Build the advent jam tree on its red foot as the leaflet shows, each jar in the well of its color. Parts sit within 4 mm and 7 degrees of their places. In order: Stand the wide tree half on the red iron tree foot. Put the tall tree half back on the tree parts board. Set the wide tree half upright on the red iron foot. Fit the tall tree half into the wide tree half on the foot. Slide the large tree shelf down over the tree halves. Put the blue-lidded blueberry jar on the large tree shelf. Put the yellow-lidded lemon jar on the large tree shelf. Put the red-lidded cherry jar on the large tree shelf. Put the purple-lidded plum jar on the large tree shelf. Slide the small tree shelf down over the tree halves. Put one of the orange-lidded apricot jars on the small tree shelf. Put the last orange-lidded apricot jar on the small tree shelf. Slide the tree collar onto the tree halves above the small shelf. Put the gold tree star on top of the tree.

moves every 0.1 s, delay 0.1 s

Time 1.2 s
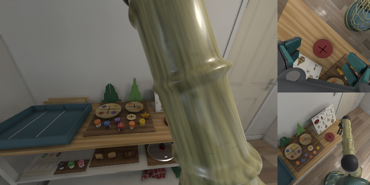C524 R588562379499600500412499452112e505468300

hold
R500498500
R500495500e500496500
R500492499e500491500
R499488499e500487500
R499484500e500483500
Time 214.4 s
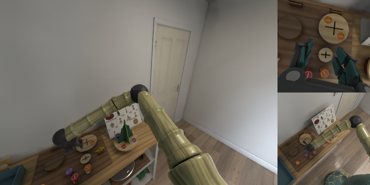C524 R386656359477588541588500548062e503557375

R506528449509488507500e484513496
R514528457506492505500e490516499
R519527465503495503500e493517500
R519523474e495515500
R517519480e496514500
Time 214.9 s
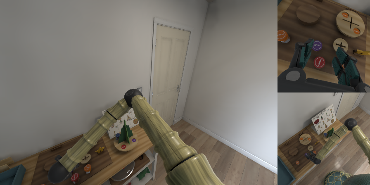C524 R391671335462580547578501562062e494563372

R514515487e499511501
R511510491e500508501
R507507494
R504504496
hold
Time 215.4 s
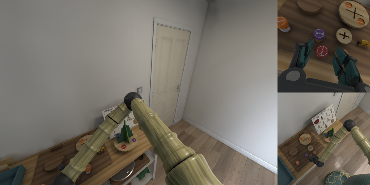C524 R397677329462580547579501562062e493568373

hold
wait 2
R499504501
R498509502
R496517504e497513500
R495522506e498517501
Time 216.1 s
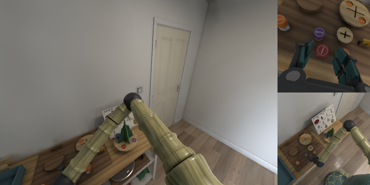C524 R396679330462580547579501562062e492569373

R495522507e497516500
R495518506e496512499
R496515504e497512499
R497513502
R498509502
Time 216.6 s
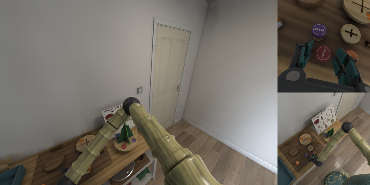C524 R394689333463580547579500562062e491578372

R499505502
hold
hold
R500500499500500500469
hold
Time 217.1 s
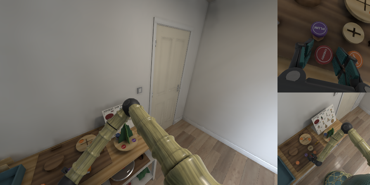C524 R393692334462580547579501562062e490579372

hold
R500500500
hold
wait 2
R500497500
R500494500
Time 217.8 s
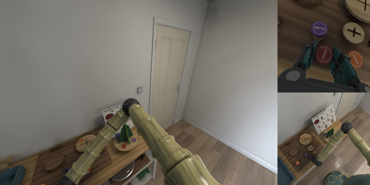C524 R393692334462580547579501562042e490579372

R500487500
R500481500e505488502
R500475500e506484502
R500474500e505481501
R499478500e505484501
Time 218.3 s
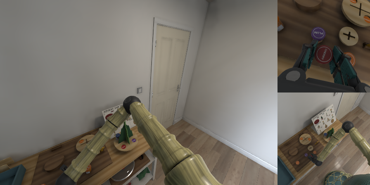C524 R393685334462580547579501562042e492574373

R500486499
R500493500
hold
hold
hold
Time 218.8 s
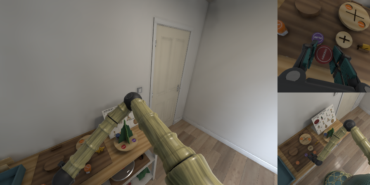C524 R393677334462580547579501562042e493568373

R505500502
R511499507
R521498514500501500500e523497510
R530497520500502500500e532496513
R541497529500503500500e543493515
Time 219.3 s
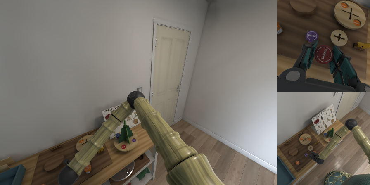C524 R400677338463580547579501561042e498567375

R549497534500504500500e551491515
R554496537500504500500e558490514
R555495538500505499500e561489512
R555496538500505499500e561491508
R554496537500505500500e562491505
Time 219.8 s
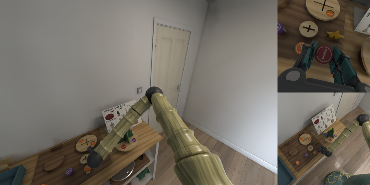C524 R427675357466580550583501555042e526563382

R554496537500505500500e564492502
R552496536500505499500e562492499
R548496532500504499500e557492496
R541496528500503500500e550492494
R534497524e542495493
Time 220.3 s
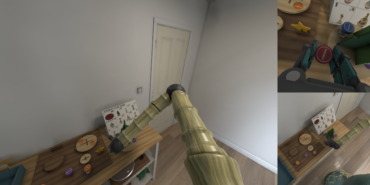C524 R454673376470580552587501549042e560559383

R528498519e534497493
R521498514e525498494
R516498511500501499500e517499495
R510499507
R505499503
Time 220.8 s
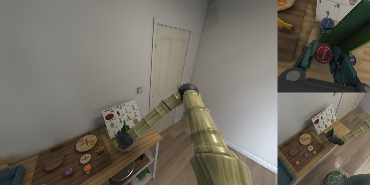C524 R467672385471580553588501547042e578557380

R501499501
hold
hold
hold
R500501499
R500504499
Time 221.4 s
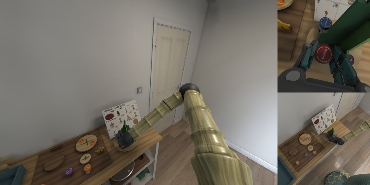C524 R468672386471580553588500547042e579556379

R500508500
R500511500501500501500
R500510500
R500508500
R500504499
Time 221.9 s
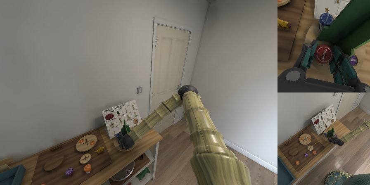C524 R468677386471579553588501547042e578559380

R499502499
hold
hold
hold
R500500500500500500510
hold
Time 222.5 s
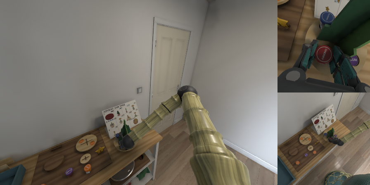C524 R468678386471579553588501547042e578560380

hold
hold
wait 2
R500498499
R500495498
R501489497
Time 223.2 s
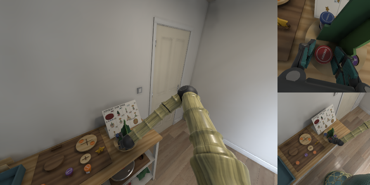C524 R468678385471579553588501547052e578560380

R503482495e508489496
R504475492e511485494
R505468490e513481492
R504469491e512481492
R502477494500500499500e509485495
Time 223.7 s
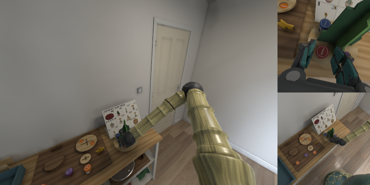C524 R470665382470579553588501547052e583554378

R501488496
hold
R500499500
hold
hold
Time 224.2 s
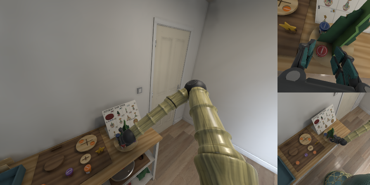C524 R471661381471580553588500547052e585550376

R495501497500499500500
R489502495500498500500
R479504490500497500500
R469505485500496500510e466503509
R458507480500494500500e454505510
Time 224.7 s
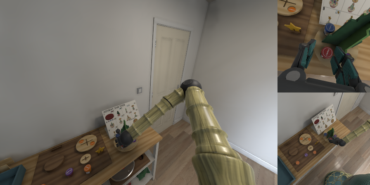C524 R464662377469580552586500550052e579550377

R450509477500491500500e447505510
R445510474500489500500e442506508
R443510473500488501500e442507505
R443511471500487501500e442508502
R443510472500487500500e445508500
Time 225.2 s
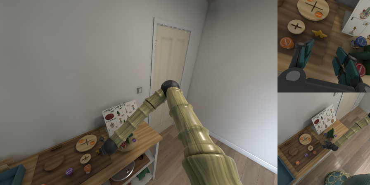C524 R437667364461580546576500565062e551552382

R443510472500487500500e447509498
R442509472500487501500e447509495
R444510473500488501500e449509493
R447509475500489500500e452509491
R454508477500491500500e459510491
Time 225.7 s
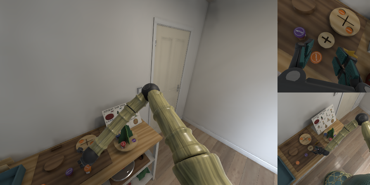C524 R406673350452580536560500580062e520556380

R459507480499493501500
R466506484
R472505487500498501500
R479504490e480507493
R485502493e486506495
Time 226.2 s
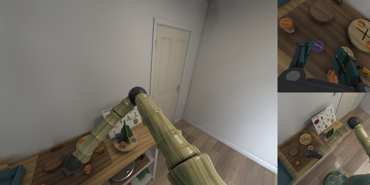C524 R387676340448580531552501585062e500560375

R491501495500500500500e491505497
R495500498
R498500499
hold
hold
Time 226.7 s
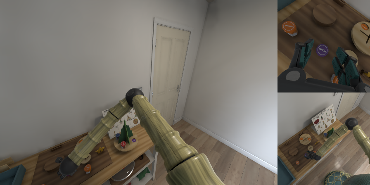C524 R383677338448580531553500585062e496562373

R499504501
R497509502
R494517503
R492522504e492520499
R493522504
R495519503
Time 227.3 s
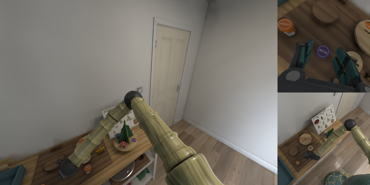C524 R381684340448580531552500585062e494567373

R496514503
R496512502
R497509501
R498506501
hold
